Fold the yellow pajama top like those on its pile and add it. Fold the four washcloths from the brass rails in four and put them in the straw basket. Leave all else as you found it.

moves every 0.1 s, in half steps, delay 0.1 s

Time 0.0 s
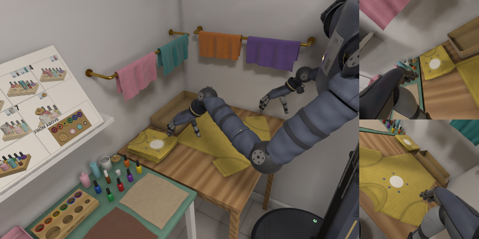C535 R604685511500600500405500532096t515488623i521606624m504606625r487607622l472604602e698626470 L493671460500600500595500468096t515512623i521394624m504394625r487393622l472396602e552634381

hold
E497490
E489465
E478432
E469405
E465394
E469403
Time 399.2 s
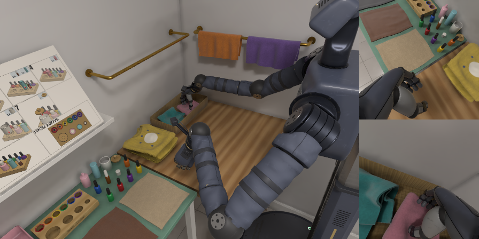C535 R496709576493600495442500582054t515512625i521582625m504581625r487582621l472584609e588661526 L491687444506568573563440550032t515477624i521430625m504430625r487430622l472427609e519659346

R500510500
R500512500
R500514500
R500514500
R500514500
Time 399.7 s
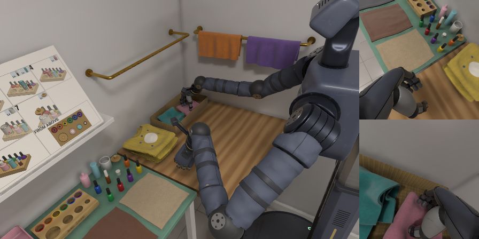C535 R495712576492600496442499582054t515512625i521582625m504581625r487582621l472584609e587661525 L491687444506568573563440550032t515477624i521430625m504430625r487430622l472427609e519659346

Rm500501501
Ri500500501
Rt500501500
hold
R502512499
Rt500502500
Rt500505499i500496499m500496500r500496500l500495500
Rt500505500i500495500m500495500r500495500l500494500
Rt500505500i500495500m500495500r500495500l500494500
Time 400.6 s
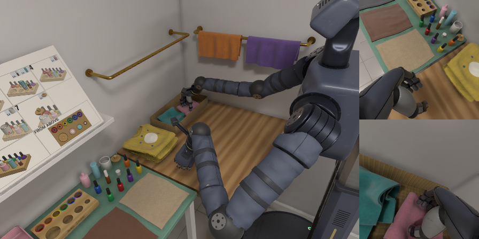C535 R495712576492600496442499582053t515513624i521580626m504580625r487581621l472582609e587661525 L491687444506568573563440550032t515477624i521430625m504430625r487430622l472427609e519659346

Rt500505500i500495500m500495500r500495500l500494500
Ri500494500m500495500r500495500l500494500
Rt500505500i500494500m500495500r500495500l500494500
Ri500494500m500495500r500495500l500495500
Rt500505500i500493499m500495500r500495500l500495500
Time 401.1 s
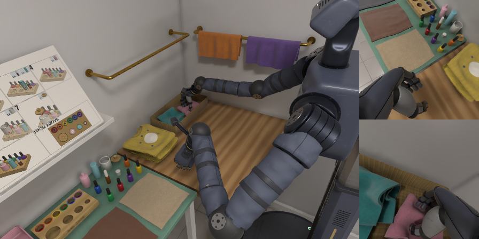C535 R495712576492600496442499582042t515516624i521573626m504573625r488573621l472572609e587661525 L491687444506568573563440550032t515477624i521430625m504430625r487430622l472427609e519659346

Rt500505500i500493499m500495500r500495500l500495500
Rt500506500i500494500m500496500r500495500l500495500
Rt500506500i500495500m500496500r500495500l500495500
Rt500507500i500495500m500496501r500495500l500495500
Rt500507500i500493500m500496501r500495500l500495500
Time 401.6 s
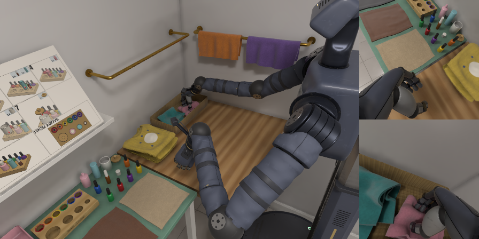C535 R495712576492600496442499582031t515520625i521566626m504567625r488566622l472564609e587661525 L491687444506568573563440550032t515477624i521430625m504430625r487430622l472427609e519659346

Rt500508499m500495500r500495500l500495500
Rt500503499i500492499m500494499r500494500l500495500
Ri500491499m500494500r500494500l500495500
Ri500491499m500495500r500494500l501495500
Ri500492499m500495500r500494499l501495500
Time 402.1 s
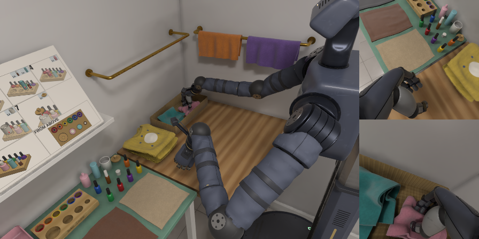C535 R495712576492600496442499582023t515521625i521558627m504559626r487558622l472555609e587661525 L491687444506568573563440550032t515477624i521430625m504430625r487430622l472427609e519659346

Ri500492499m500494500r500493499l500495500
Ri499497499m500494500r500494499
Rm500494500r500494500
Rm500494499r500494500
Rt501513498i500492498m500497498
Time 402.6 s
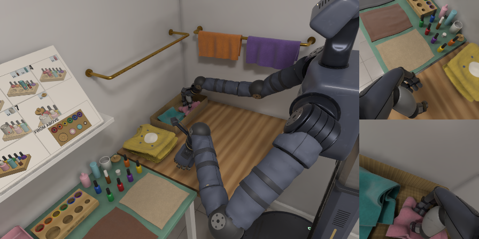C535 R495712576492600496442499582019t515520625i521555626m504553626r487551622l472549609e587661525 L491687444506568573563440550032t515477624i521430625m504430625r487430622l472427609e519659346

Rt503530492i499483494m501493496
Rt505544483i498476489m501489494
Rt505547479i497474487m501487493
Rr502493496
Rt505545479i497473486m500486493
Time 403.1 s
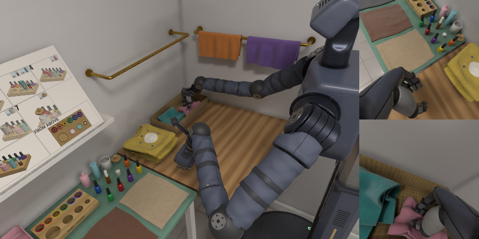C535 R495712576492600496442499582011t515526624i521551626m505552625r487549623l472549609e587661525 L491687444506568573563440550032t515477624i521430625m504430625r487430622l472427609e519659346

Rt506546479m499485494
Rm499485493
Rt506546478m500484493
Rt506547478m500484492
hold
hold
hold
Rt506548477
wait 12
R503508501
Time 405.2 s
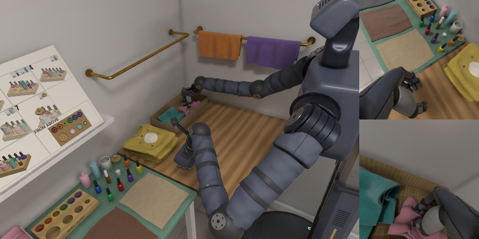C535 R495711576492600496442499582009t515527625i521551626m505550626r488547621l472549609e587661525 L491687444506568573563440550032t515477624i521430625m504430625r487430622l472427609e519659346

R501502502501498497500
R499494503504496498500
R497484504504496500500
R497476504504496500500
R497470504507494501500
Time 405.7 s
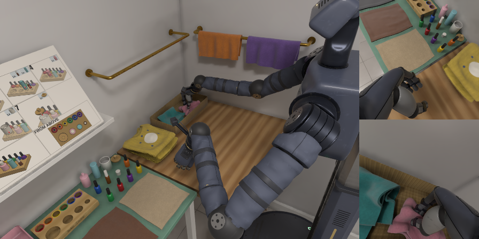C535 R495709577493600498440498580009t516527625i521551626m505551627r488546621l472549609e587661526 L491687444506568573562440550032t515477624i521430625m504430625r487430622l472427609e519659346

R497468504507492501500
R500470504506492499500
R497466504504492500500e507490514
R497468504504492500500
R499468503504492500500
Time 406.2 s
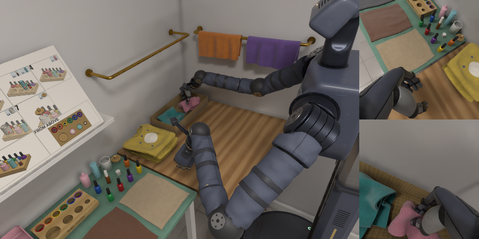C535 R494702578493600502435494576009t516527625i521552626m505551627r488546621l472549609e588660528 L491687444506568573563440550032t515477624i521430625m504430625r487430622l472427609e519659346

R501468502504492500500
R501470502504492500500
R499474503504492500500
R501480502504494500500
R501484502
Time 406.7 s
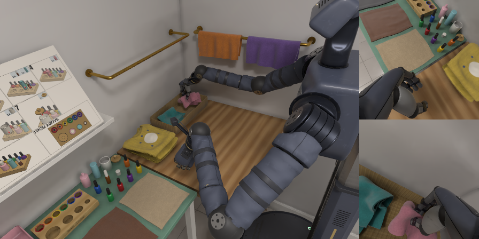C535 R494693579492600506429490570009t517528625i521552626m505551627r488545621l472549609e590658530 L491687444506568573563440550032t515477624i521430625m504430625r487430622l472427609e519659346

R500492500502498499500
hold
R500500500
hold
hold
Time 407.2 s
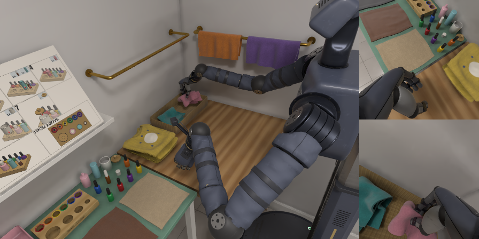C535 R494692579493599508428490569009t517528625i521552626m505551627r488545621l472549609e590658531 L491687444506568573563440550032t515477624i521430625m504430625r487430622l472427609e519659346

hold
hold
hold
hold
hold
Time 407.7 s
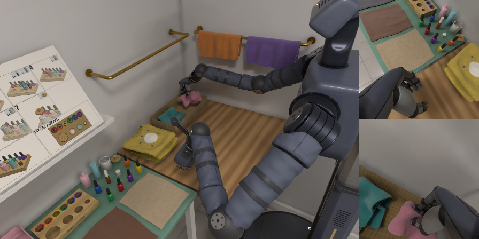C535 R494692579493599508428490569009t517528625i521552626m505551627r488545621l472549609e590658531 L491687444506568573563440550032t515477624i521430625m504430625r487430622l472427609e519659346

hold
Re494508487
Re486516476
Re484516470
Re486512476
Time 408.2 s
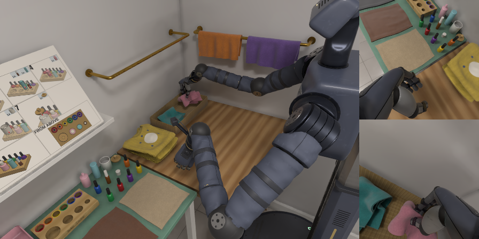C535 R494692579493599507428490569009t517528625i521552626m505551627r488545621l472549609e589660529 L491687444506568573563440550032t515477624i521430625m504430625r487430622l472427609e519659346

hold
hold
hold
hold
hold
R500498504503498501500
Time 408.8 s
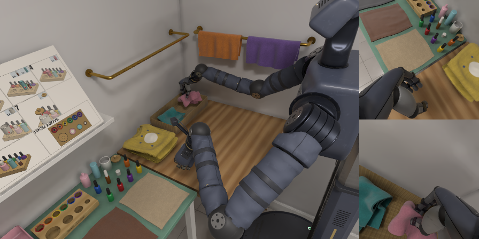C535 R494692579493599507428490569009t517528625i521552626m505551627r488545621l472549609e587661525 L491687444506568573563440550032t515477624i521430625m504430625r487430622l472427609e519659346

R499500512503496501500
R497502517504494500500
R495502522506490499500
R495504522509488500500
R495506522509488500500
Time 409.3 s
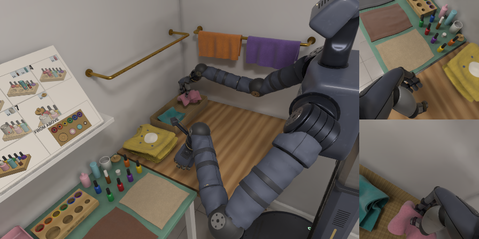C535 R493692583492599511424487564009t518528625i521552626m505551627r488545620l472549609e587659527 L491687444506568573563440550032t515477624i521430625m504430625r487430622l472427609e519659346

R498508519509488500500
R500508518507488501500
R501512511505490502500
R502514508503494501500i496471485
R503520505499496498500
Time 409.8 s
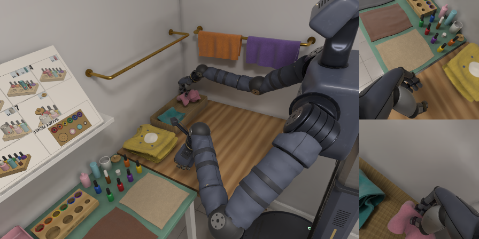C535 R493695587491598516418483555008t519529625i521553626m505551627r488544620l472549609e587658529 L491687444506568573563440550032t515477624i521430625m504430625r487430622l472427609e519659346

R501522506499496498500
R499526503497496499500
R501528502
R501526502497498499500
R500522500495498498500
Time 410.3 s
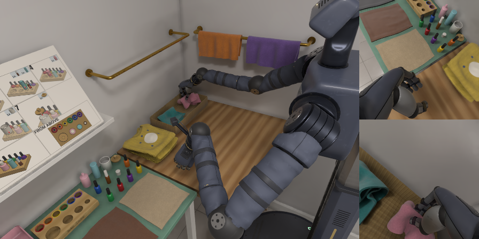C535 R493701589491599514417485553008t519528625i522553626m505551627r488544620l472549609e586657529 L491687444506568573563440550032t515477624i521430625m504430625r487430622l472427609e519659346

R498518496493498499500
R498518492493498499500
R498518487492500497500
R499518485490500498500
R499516483490500498500
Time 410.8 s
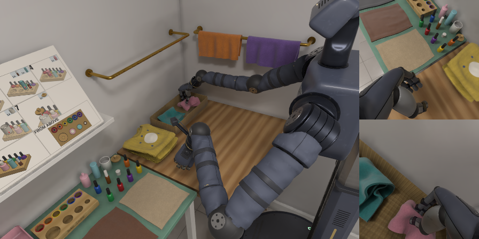C535 R492707586493600507416490553008t520528625i522552626m505550627r488544620l472549609e584655529 L491687444506568573563440550032t515477624i521430625m504430625r487430622l472427609e519659346

R499514483492498497500
R497510484495498498500
R498508487495500498500
hold
hold
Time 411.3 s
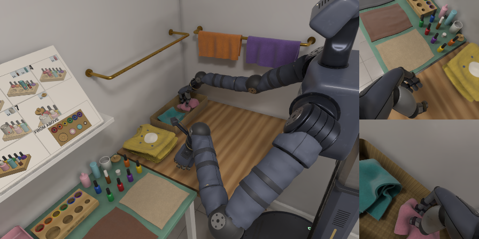C535 R492709583495600501415495553008t519528625i522552626m505550627r488543619l472549609e583655528 L491687444506568573563440550032t515477624i521430625m504430625r487430622l472427609e519659346

R501504497
hold
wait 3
R500506500
R501510497497500499500
R500510496496500500500
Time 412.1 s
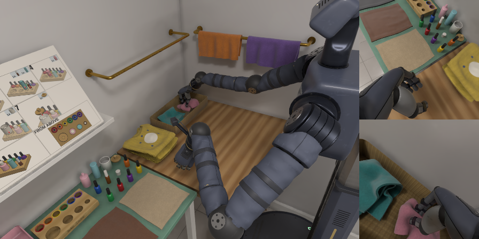C535 R492709582495600501415495553008t519528625i522552626m505550627r488543619l472549609e582655527 L491687444506568573563440550032t515477624i521430625m504430625r487430622l472427609e519659346

R502512495494500501500
R502516495493500499500
R502518495
R502518495495500498500
R502520495
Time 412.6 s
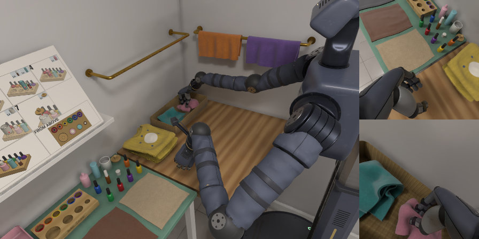C535 R492710581494600498415496553008t519528625i522552626m505550626r489542619l472549609e582654527 L491686444506568573563440550032t515477624i521430625m504430625r487430622l472427609e519659346

R502520495495500498500
hold
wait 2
Rt501543481i497477489m500489494r499504501l499503501
Rt498521493i499497498m499507499r498516504l497513502
Rt496494499i500521501m499526500r497533504l498526502
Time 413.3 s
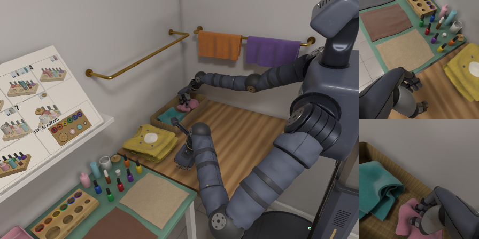C535 R492710581494600496415497553008t519527625i522552626m505550626r488543619l472550609e581653527 L491687444506568573563440550032t515477624i521430625m504430625r487430622l472427609e519659346

Rt496484500i500525500m500530500r499530502l501527500
Rt496480500i499526497m500525499r502522499
Rt497481499i499520496m500518498r503517498l502509498 L499500503
Rt497486498i499514496m500513498r502514498l501506498
Rt498489498i500509498r501510498l501504499
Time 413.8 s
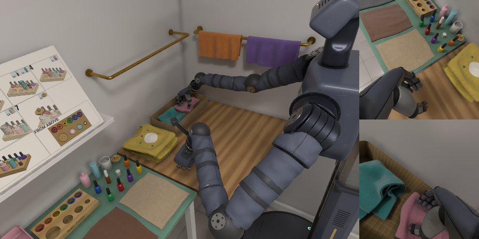C535 R492712580494600495415498553054t516513624i521582624m504582624r488581621l472581610e581653527 L491687444506568573563440550032t515477624i521430625m504430625r487430622l472427609e519659346

Rt499497500i500501501m500505501r499500500l501500500
R501506502t501514501i500490503m500496502r499492501l500497500
Rt503531498i500481501m500491501r499491502
Rt504543490i500475497m500487499r499493501
Ri500479496m500488499r500493500l500496500
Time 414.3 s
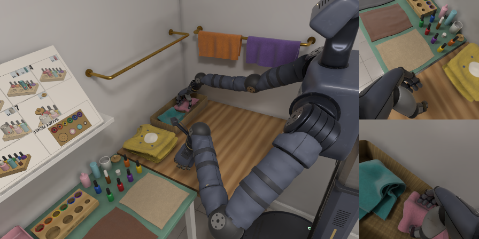C535 R492712580494600495415498553057t514513624i520584625m504586624r488585621l472582609e581653527 L491687444506568573563440550032t515477624i521430625m504430625r487430622l472427609e519659346

Rt501514496i500485498m500490500r500489500l500491500
Rt500501501i500489499m500494501r500490500l500490500
Rt499497502i500492500r500491500l500492500
Rt499497501m500497500r500493500l500495500
Rt499497501i500495499l500497500
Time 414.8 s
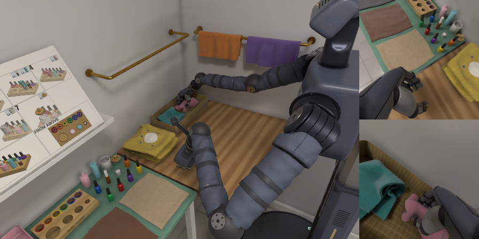C535 R492712581494600495415498553022t517534622i521570625m504572625r488571622l472571609e581653527 L491687444506568573563440550032t515477624i521430625m504430625r487430622l472427609e519659346

Rt499498501i500496499r500496500l500498500
Rt499498501i500497500m500499501
Rt499498501i500498500m500500501
Rl500499500
Rr500497499
hold
Rl500499500
Rt499500500
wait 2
R504502500
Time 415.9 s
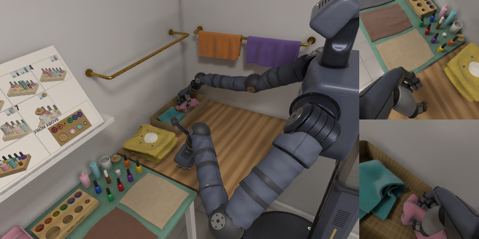C535 R492712581494600495415498553029t515526624i521569625m504571625r488566622l472566609e581653527 L491687444506568573563440550032t515477624i521430625m504430625r487430622l472427609e519659346

R504496500
R503488501
R503478501
R502470499500502500500t500501500
R500468496501504502500
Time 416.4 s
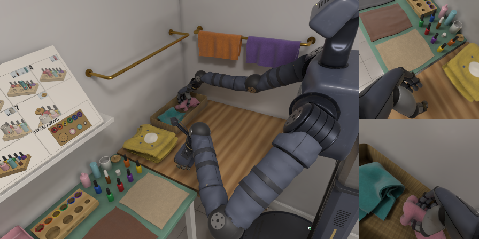C535 R492708580495600495415498553030t515525625i521569625m504571625r488565622l472566609e582654528 L491687444506568573562440550032t515477624i521430625m504430625r487430622l472427609e519659346

R498468492501504502500
R497468488501506502500m500499500
R498470487502506499500
R498476486500506500500
R498480487r500499500
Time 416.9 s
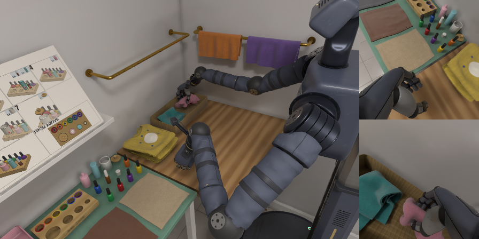C535 R492700578494600496418497557030t515525625i521569625m504570625r488565621l472566609e584657527 L491687444506568573563440550032t515477624i521430625m504430625r487430622l472427609e519659346

R497486490501502502500
R499492494
hold
hold
hold
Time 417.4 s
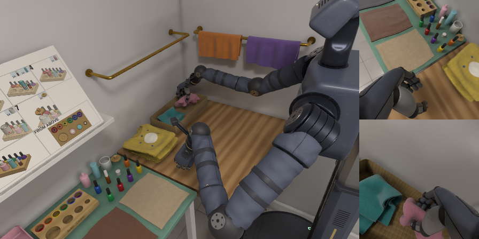C535 R491698576493600497419496559030t515525625i521568625m504570625r488564622l472566609e585658527 L491687444506568573563440550032t515477624i521430625m504430625r487430622l472427609e519659346

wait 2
R500502504500498500500
R501504511500496500500
R501508517502492499500
R501510520502490499500
R500512518503488501500
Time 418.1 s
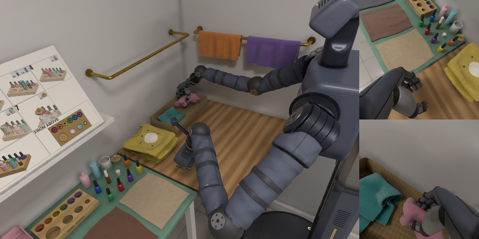C535 R491699578493600497418496557030t515525625i521568625m504570625r488564622l472566609e584657528 L491687444506568573563440550032t515477624i521430625m504430625r487430622l472427609e519659346

R501514515504486500500
R502516513504486500500
R500516509503488501500
R500518504503492501500
R500518500
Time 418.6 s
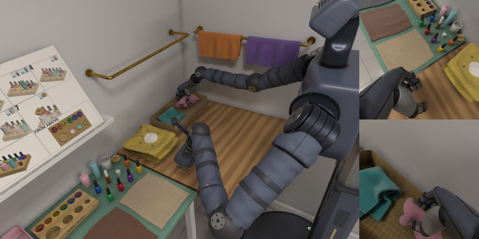C535 R491703582494600499411495546030t515525625i521568625m504570625r488564622l472566609e583653529 L491687444506568573563440550032t515477624i521430625m504430625r487430622l472427609e519659346

R500520496500498500500
R497518495
R497514495
R497510495
hold
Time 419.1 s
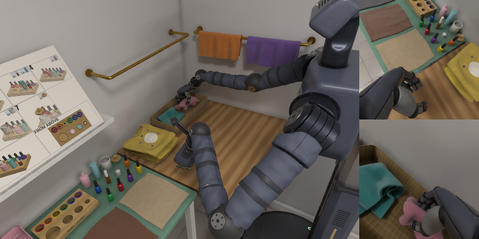C535 R491707582494600499410495544030t515525625i521568625m504570625r488564622l472566609e582653528 L491687444506568573563440550032t515477624i521430625m504430625r487430622l472427609e519659346

hold
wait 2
Rt499500500i501500500m500502500r500502500l500502500
Rt499493500i500508500m500508500r500511501l500510502
Rt500485500i500516500m500514500r500520501l499520501
Rt500484500i500516500m500514500r500516500l499519499
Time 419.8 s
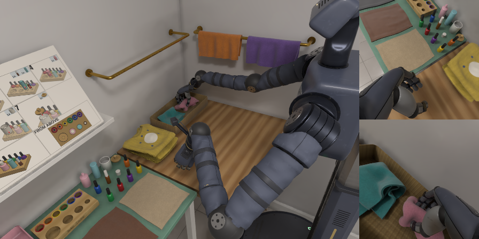C535 R491708581493600499410494544039t515520625i521573625m504575625r487571622l472574611e582654528 L491687444506568573563440550032t515477624i521430625m504430625r487430622l472427609e519659346

Rm500509500r500512499l501511498
Rr500506499l502504499
hold
Ri500501500
hold
hold
R500498500
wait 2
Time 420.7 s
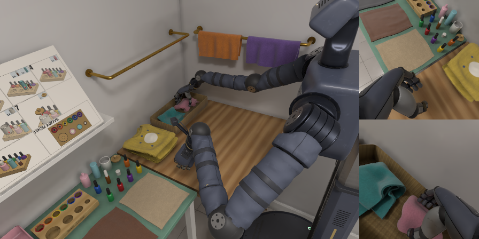C535 R491708581493600499410494544066t515506625i521587625m504587625r487588622l473588609e582654528 L491687444506568573563440550032t515477624i521430625m504430625r487430622l472427609e519659346

hold
R500498500
hold
hold
hold
R500498500
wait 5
R502494499
R502488499
R502484499
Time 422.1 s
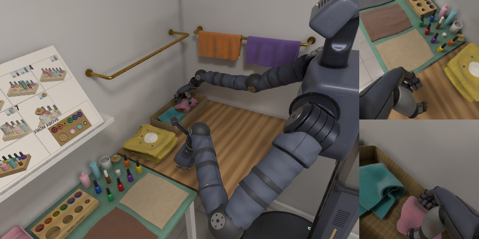C535 R491707581493600499410494544066t515506625i521587625m504587625r487588622l473588609e582654528 L491687444506568573563440550032t515477624i521430625m504430625r487430622l472427609e519659346

R504482498
R504476498500502500500
R503474496500506500500
R500476496498510501500
R500478496498510501500
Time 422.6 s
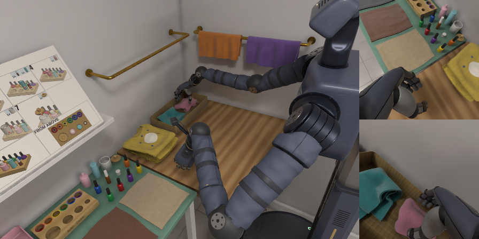C535 R491701580493600499412494546066t515506625i521587625m504587625r487588622l473588609e584655529 L491687444506568573563440550032t515477624i521430625m504430625r487430622l472427609e519659346

R500482496498508501500
R500488496
R501494497499502498500
R499498498
hold
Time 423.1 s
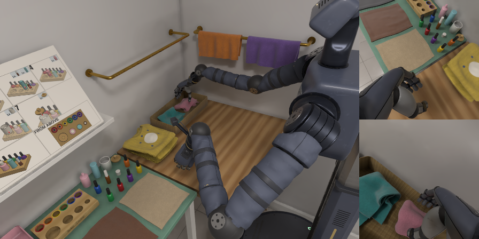C535 R491698579493600498414495551066t515506625i521587625m504587625r487588622l473588609e585656528 L491687444506568573563440550032t515477624i521430625m504430625r487430622l472427609e519659346

hold
R503500501498502501500t500502500i500496500m500496500r500496500l500498500
R504500505497502499500t500510500i500488500m500488500r500488500l500491500
R508502507494502496500i500488500m500488500r500488500
R508502507493504495500t500509500i500488500m500488500r500488500l499494498
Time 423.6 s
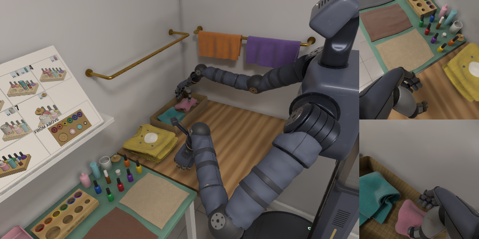C535 R492698580494600497415496552057t515510625i521582625m504582626r487582622l473584611e584656529 L491687444506568573563440550032t515477624i521430625m504430625r487430622l472427609e519659346

R508504507493504495500t500510500i500488500m500488500r500488500l499493499
R508504507491504495500t500510500i500488500m500488500r500488500l500489500
R508506507490504494500t500511500i500494500m500494500r500495500l500488500
R508506507493504495500t500504499i500497499m500498499r500496500l500493500
R506508504496502495500t501517495i499490497m500494498l500496500
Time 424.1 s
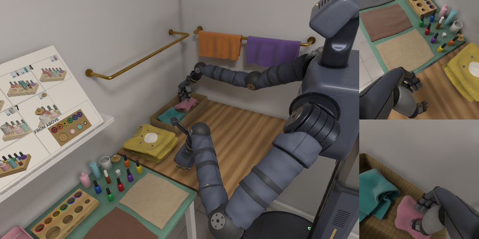C535 R494699581498599490416504555023t515526625i521563626m504563626r487564622l472568609e582651530 L491687444506568573563440550032t515477624i521430625m504430625r487430622l472427609e519659346

R505508502t500503499i500499500m500499500l500499500
R503508501t501511497i500496499m500497499
R504512500t499496502i500504501m500502501
R503514501t500502500i500499500m500499500r500494500l500494500
R503514501t501509497i500494498m500496499l500493500
